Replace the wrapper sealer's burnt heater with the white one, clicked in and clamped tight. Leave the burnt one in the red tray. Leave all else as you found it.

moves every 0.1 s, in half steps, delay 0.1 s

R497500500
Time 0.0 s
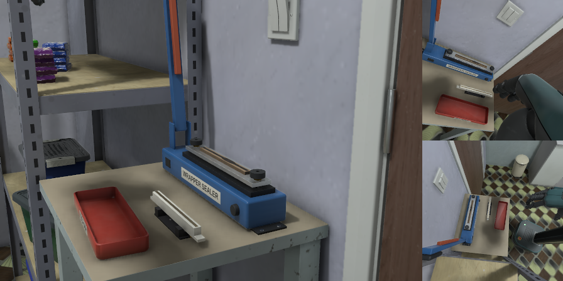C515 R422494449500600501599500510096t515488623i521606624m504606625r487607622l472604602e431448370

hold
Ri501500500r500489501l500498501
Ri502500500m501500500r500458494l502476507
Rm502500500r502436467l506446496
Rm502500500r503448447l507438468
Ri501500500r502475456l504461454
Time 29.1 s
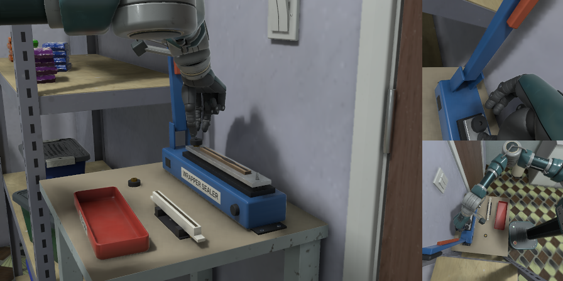C515 R497558500500600500530500595034t515522625i524571625m506571626r490540566l479539559e486495395

hold
R492510499
R490520497
R492526499
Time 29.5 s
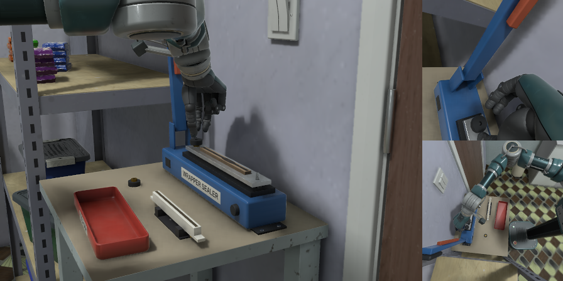C515 R497559500500600500530500595034t515522625i524571625m506571626r490540566l479539559e486496395

R496524498
R504516489
R507508480
R482502486
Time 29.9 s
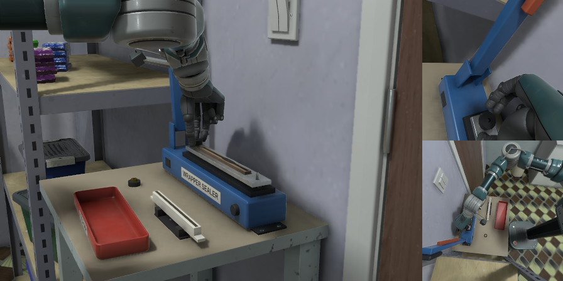C515 R497564499500600500530500595034t515522625i524571625m506571626r490540566l479539559e486497395

R451500502
R444500499i499496500
R455498486
R479498468i500499500m500494498
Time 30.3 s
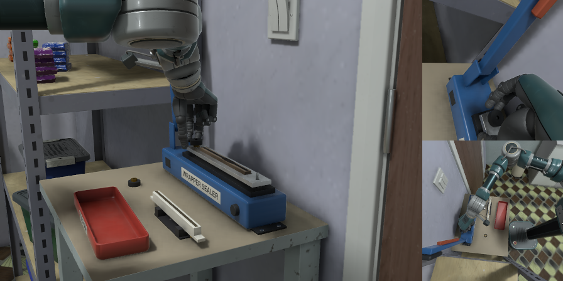C515 R491564498500600500530500595037t515522625i524571625m506576627r490540566l479539559e486497393

R500498460m500493498
R519500466m499493498
R535500476m499495499
R542500486m499498500
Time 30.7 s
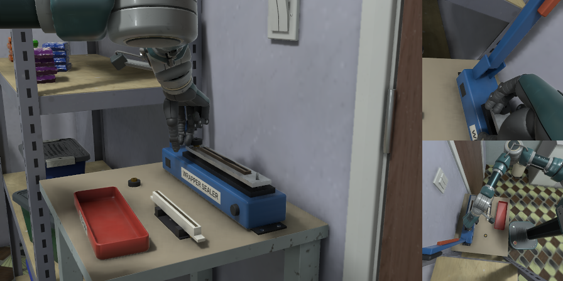C515 R490564490500600500529500596032t515522625i524570626m507568624r490540566l479539559e487497386

R541502494m499501501
R537500510i500502500m499502501
R534500522m499501500
R520500533i500508502e498496537
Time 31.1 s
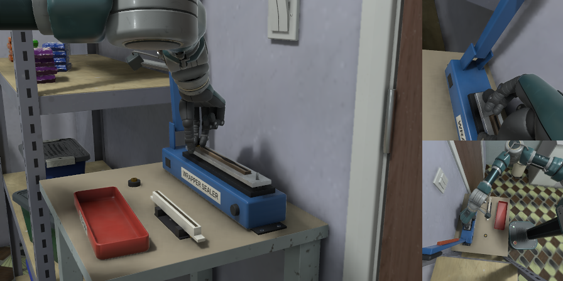C515 R499564490500600500530500595030t515522625i523565624m506569625r490540566l479539559e487497387

R494500539i500509501m500502500e496494538
R472498533i501509501e497496530
R457498522
R449496516
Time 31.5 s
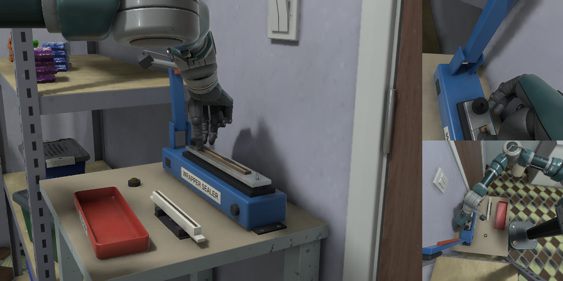C515 R500564495500600500530500595035t515522625i523574625m506571625r490540566l479539559e486496392

R452496509i501498500
R456498498i500497500m501497500
R464500485i500496500m501494499
R482500469m501493499
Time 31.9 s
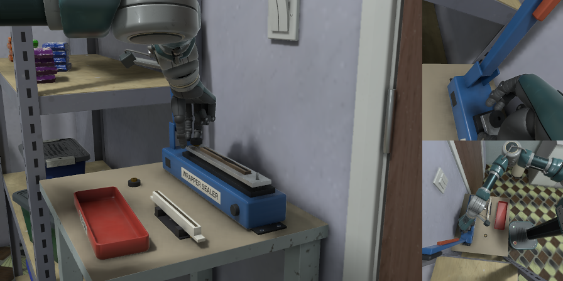C515 R490563497500600500530500595038t515522625i524574626m506576626r490540566l479539559e486496393

R500500460m500493498
R519500466m500493498
R535500476
R542502486m499499500
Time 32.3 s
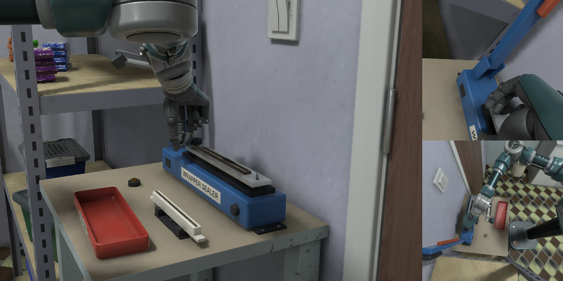C515 R490563490500600500529500596032t515522625i524571626m507567624r490540566l479539559e487495386

R541502494m499502501
R539502508m499503501
R532502523m500504501
R512500536i500505501
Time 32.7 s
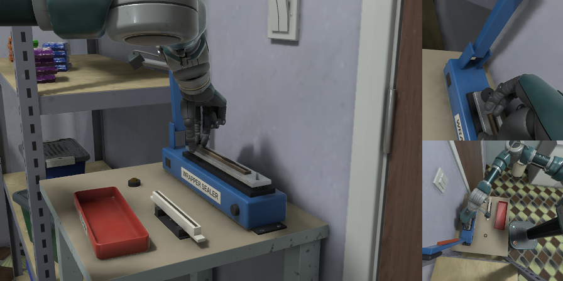C515 R498563489500600500530500595030t515522625i524567625m506568625r490540566l479539559e487496386

R492500539i500507501
R472498533
R458498524i501506501
R448496517
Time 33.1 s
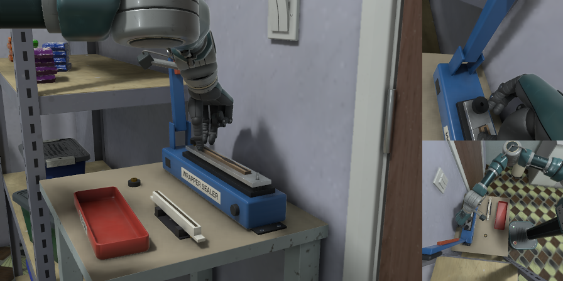C515 R499564496500600500531500595035t515522625i523575626m506571625r490540566l479539559e486496393

R450496510i501498500
R456498498i501497500
R465500484i500497499m500495499
R482498469m500494499
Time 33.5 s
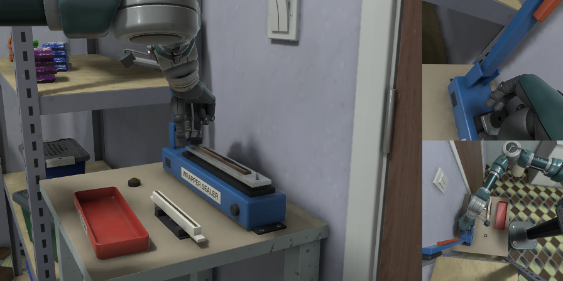C515 R491563498500600500530500595037t515522625i524574626m506575626r490540566l479539559e486496394

R498498461m500493499
R519500466i500499500m499493498
R535500476
R545502486
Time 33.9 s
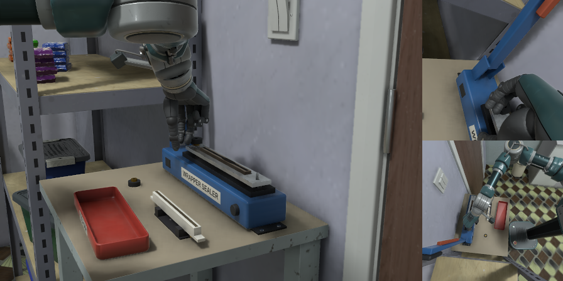C515 R490563490500600500529500596032t515522625i524571625m507567624r490540566l479539559e487495386

R544502492
R542500506m500503501
R538500521i500504501m500503501e500502523
R521500522m500503501e500500523
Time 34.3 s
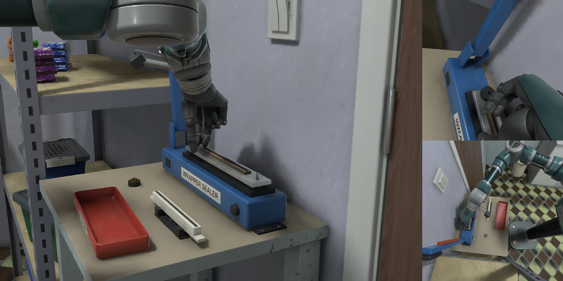C515 R499563489500600500530500595031t515522625i524569625m506568624r490540566l479539559e487496385

hold
hold
hold
hold
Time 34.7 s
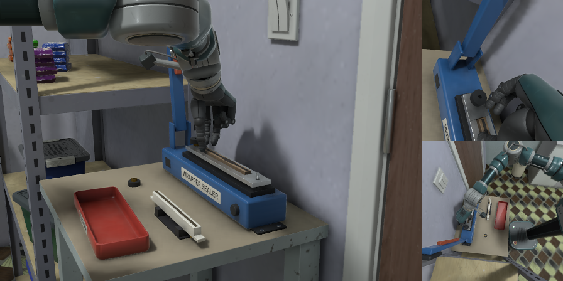C515 R502563491500600500530500595034t515522625i524571626m506571625r490540566l479539559e487496388

hold
R490498517
R481498532
R467498532
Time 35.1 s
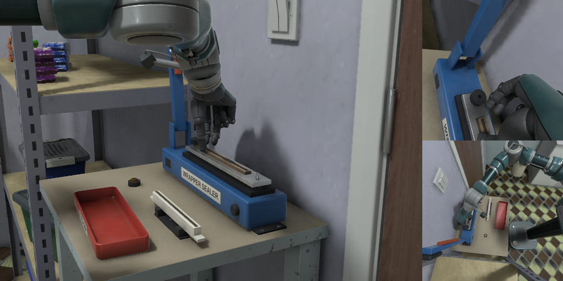C515 R501563493500600500530500595034t515522625i524571626m506571625r490540566l479539559e487496391

R457498522
R448498514i501499499
R449498508i501496499
R453500498
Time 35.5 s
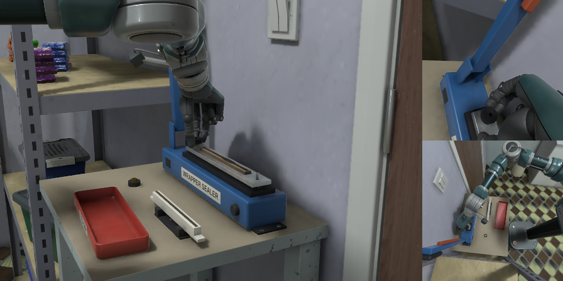C515 R494563498500600500530500595036t515522625i524572625m506574626r490540566l479539559e486495394

R462500483i500499500m501496499
R483500468m501495499
R503500460
R522500466
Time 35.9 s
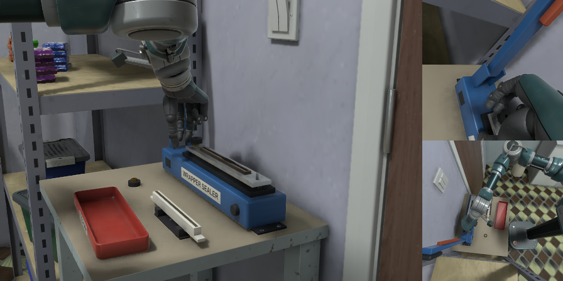C515 R488563494500600500530500596034t515522625i524570625m507572625r490540566l479539559e487495389

R536502475m499498499
R548502484
R548504491m499503501
R542502509m499504502
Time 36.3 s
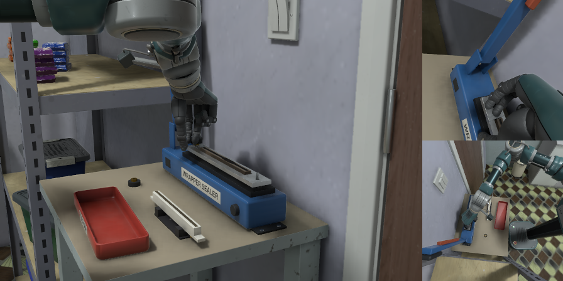C515 R495563489500600500530500596031t515522625i524568625m507568624r490540566l479539559e487495385

R534502525i500504501
R512500536i500505501
R492498536i500506501
R472496529i500502501e495492526
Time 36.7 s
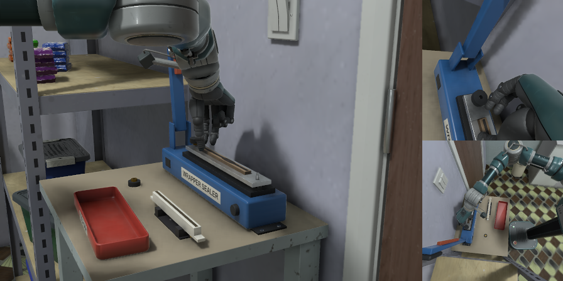C515 R501563493500600500530500595033t515522625i524570625m506571626r490540566l479539559e487496389

R457498520
R452498513i500498500
R453500508i500497499
R458500497m501497499
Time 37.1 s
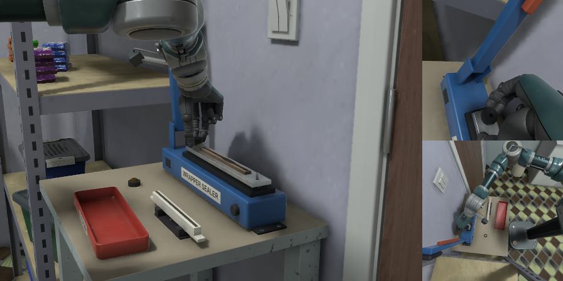C515 R494563498500600500530500595036t515522625i524572626m506574626r490540566l479539559e486494394

R465500484
R483498468m500496499
R500498460
R520498467
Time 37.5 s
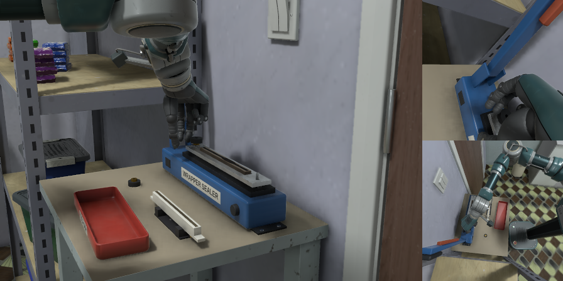C515 R488563494500600500530500595033t515522625i524571625m507571625r490540566l479539559e487494389

R536500478m499500500
R545502486
R544502492m500504501
R540500507
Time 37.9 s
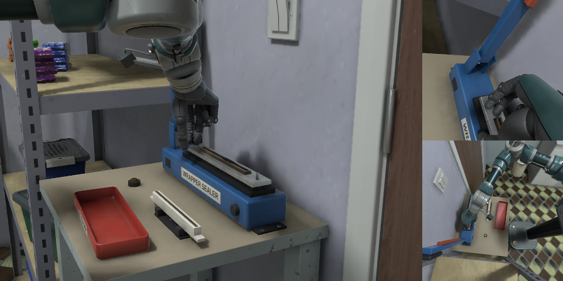C515 R495563489500600500530500595031t515522625i524567625m506569625r490540566l479539559e487494385

R532500526i500504501
R510500537
R491498534i500503501
R475498526i500502500
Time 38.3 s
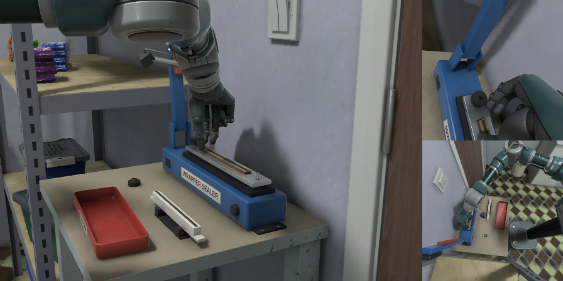C515 R501563493500600500530500595034t515522625i524571626m506571625r490540566l479539559e487495390

R470498517
R476498518i500499499
R488500521i500497499
R495502516
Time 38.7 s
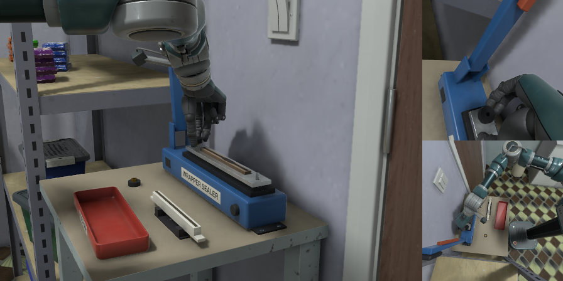C515 R497563498500600500530500595035t515522625i524573625m506571625r490540566l479539559e486495395

R496506505i500498500
R496504498
hold
hold
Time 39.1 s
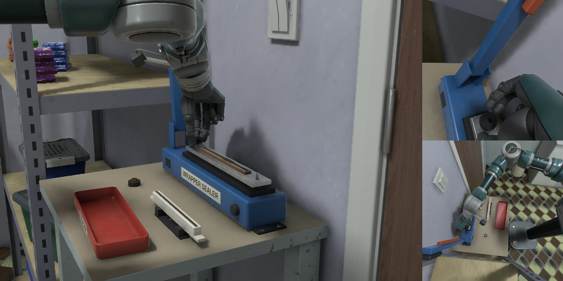C515 R497564499500600500530500595034t515522625i524571625m506571625r490540566l479539559e486496396

Rt500503500i500498500m500497500
R496498501t500505500i500496500m500495500
R497496500t500505500i500496500m500495500
Rt500505500i500496500m500496500
Rt500503499i500499500m500498499
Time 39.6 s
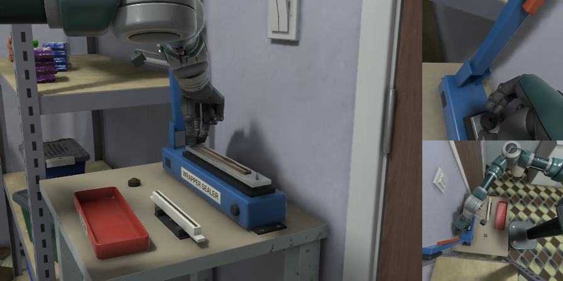C515 R496563499500600500530500595025t515527625i524567625m506566625r490540566l479539559e486495396

Rt501510497i500496499m500495498r500501498l500500499
Rt501518495i499492498m500491497r500500497l500500497
Rt502521493i499489497m499489496l501500497
Rr500500497
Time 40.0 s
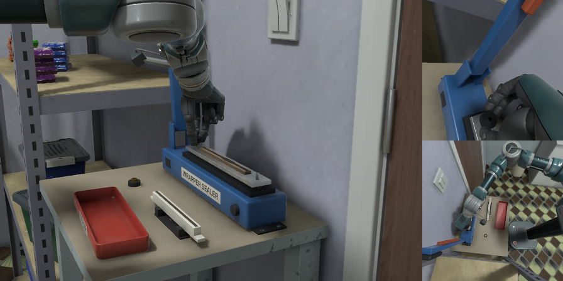C515 R497563499500600500530500595018t516531624i524565625m506564625r490540564l479539557e486495396

Rt501520493m499489496r500500497l501501498
Ri498490497l500500498
Rr500500497l500500498
Rl500500498
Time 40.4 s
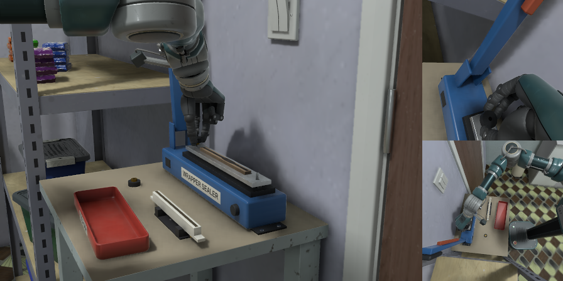C515 R497563499500600500530500595017t515532624i524564625m505563625r490540561l479539555e486495396

hold
Rr500501498l500501498
hold
R496496501
R496494501m501491496r500501498l500501499
R497492502
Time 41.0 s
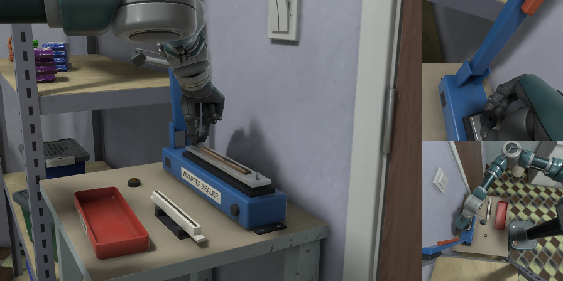C515 R496563499500600500530500595017t515531624i524564625m505563625r490541558l479540552e486495396

R496490501
R492478499r499502499l500501499
R479468498e499476496
R450478497
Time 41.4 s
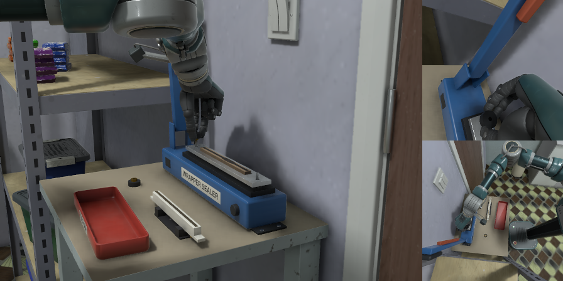C515 R496560499500600500530500595017t515531624i524564625m506563625r490542556l478542551e486494395

R418496494
R397508492
R388516491
R384520492
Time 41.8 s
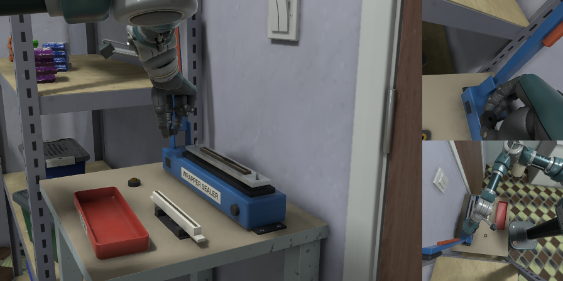C515 R476560498500600500530500595017t515531624i524564625m506563625r490543556l478542551e485490396

R384522492
R387530492
R397542492
R415558494
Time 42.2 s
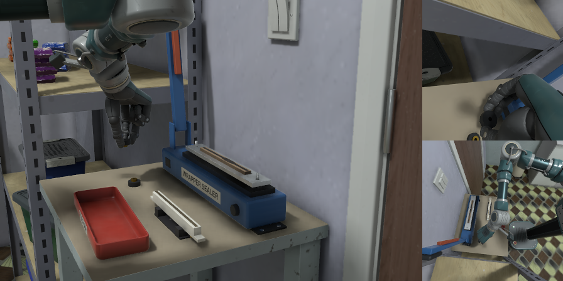C515 R456565497500600500530500595017t515531624i524564625m506563625r490543556l478542551e485493400

R438566497
R463566498
R482558499
R493546500
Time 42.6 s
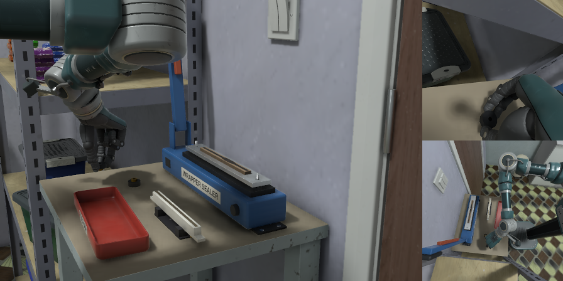C515 R446579496500600500530500595017t515531624i524564625m506563625r490543556l478542551e482505407

R496532501
R497516500
hold
Rt503520493
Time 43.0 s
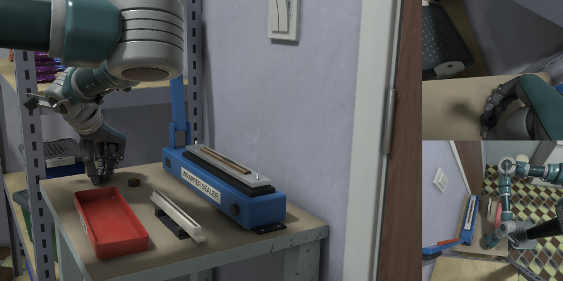C515 R445584496500600500530500595017t515531624i524564625m506563625r490543556l478542551e482508407

hold
Rt502515495i498492497m500493497
Rt500505499i499497499m500497499
Rt499500500i500501500m500501500
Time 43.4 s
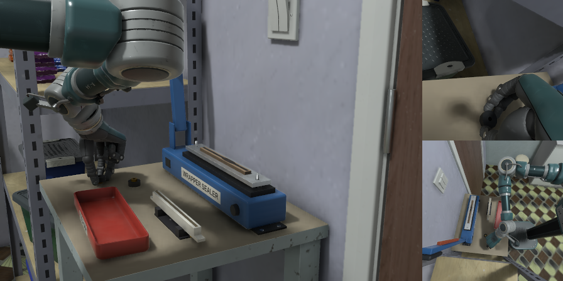C515 R445584496500600500530500595018t516531624i524564625m506563625r490543556l478542551e482508407

Rt499499500i500501500m500501500
Rt500499500i500502500m500502500
Rt500498500i500502500m500502500
Rt500494500i500506500m500506500r500499501l500499501
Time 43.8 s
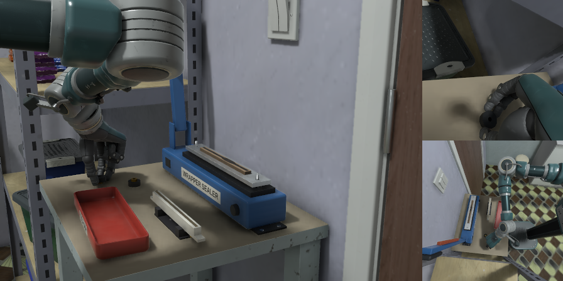C515 R445584496500600500530500595023t515529624i524567625m506566625r490543556l478542551e482508407

Rt500492500i500508500m500507500r500499502l501497503
Ri500505500r500498506l500499504
Rr500499504l501498504
Rr500497504l501499506
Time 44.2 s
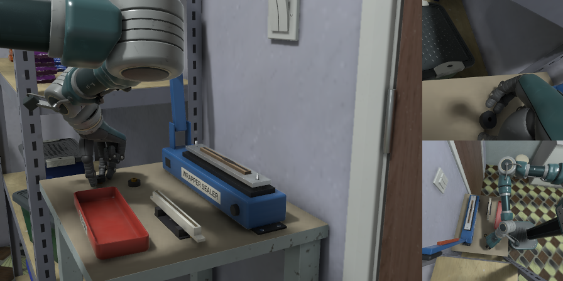C515 R445584496500600500530500595037t515521624i524573625m506573625r490541560l478540554e482508407

Rr500498503l501499504
Rr500499503l500500503
hold
Rr500500502l500500501
Rr500500502
R497498502
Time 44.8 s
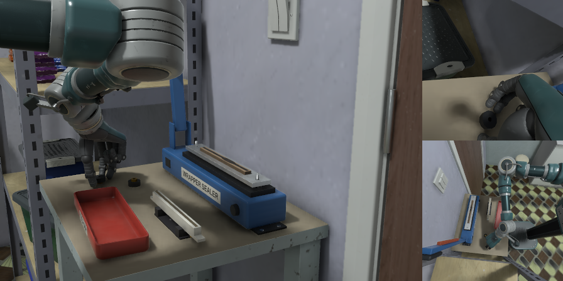C515 R445584496500600500530500595037t515521624i524573625m506573625r490539565l478539559e482508407

R495492504t500496500i500503500m500504500r500501501
R497476502500502500500t500494500i500506500m500507500
R499458498500506500500t500494500m500506500
R511438494500514500500
